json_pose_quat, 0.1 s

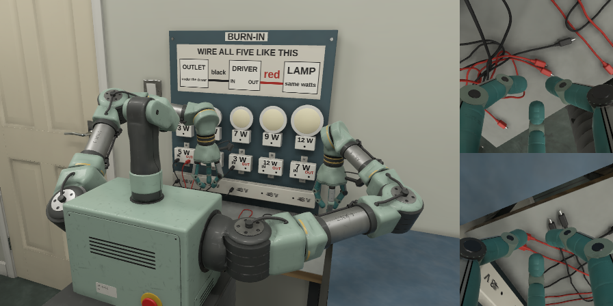R 509 -350 133, 12 -1 -99, -60 80 -8, 24, tips 0 -20 147, 17 10 147, -17 10 147. L 468 52 166, 13 0 -99, -18 -98 -2, 24, tips 0 20 146, 18 -10 147, -17 -10 146. Base. Camera -505 -367 583, 91 32 -28, 34 -94 2
{"right": {"position": [0.509, -0.350, 0.133], "rotation": [0.054, -0.317, 0.947, -0.024], "gripper": 0.024, "thumb": [0.000, -0.020, 0.147], "index": [0.017, 0.010, 0.147], "middle": [-0.017, 0.010, 0.147]}, "left": {"position": [0.468, 0.052, 0.166], "rotation": [0.005, -0.994, 0.089, -0.066], "gripper": 0.024, "thumb": [0.000, 0.020, 0.146], "index": [0.018, -0.010, 0.147], "middle": [-0.017, -0.010, 0.146]}, "base": [0.000, 0.000, 0.000]}

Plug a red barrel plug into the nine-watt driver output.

{"left": {"position": [0.467, 0.071, 0.128], "rotation": [-0.046, -0.968, 0.245, 0.001], "thumb": [0.000, 0.019, 0.146]}}
